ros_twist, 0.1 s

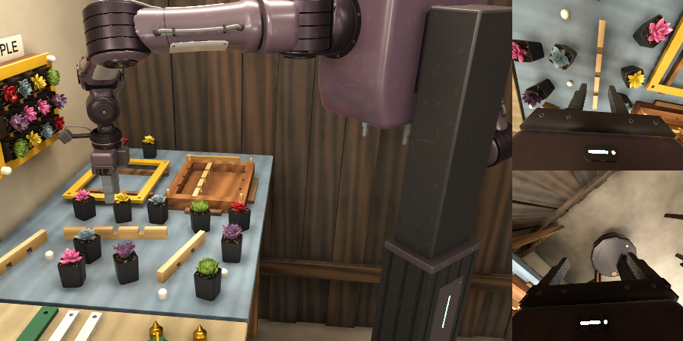R 276 -303 973, 0 0 -100, -93 -36 0, 110. L 438 463 923, 0 0 -100, 84 -55 0, 40. Base. Camera -550 764 1411, 74 -54 -40, -58 -81 2

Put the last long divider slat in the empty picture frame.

right_twist: {linear: {x: 0.000, y: 0.000, z: 0.000}, angular: {x: 0.00, y: 0.00, z: 0.00}}
right_gripper: {position: 0.110}
left_twist: {linear: {x: 0.001, y: 0.004, z: -0.030}, angular: {x: 0.00, y: 0.00, z: 0.00}}
left_gripper: {position: 0.040}
cmd_vel: {linear: {x: 0.000, y: 0.000}, angular: {z: 0.00}}
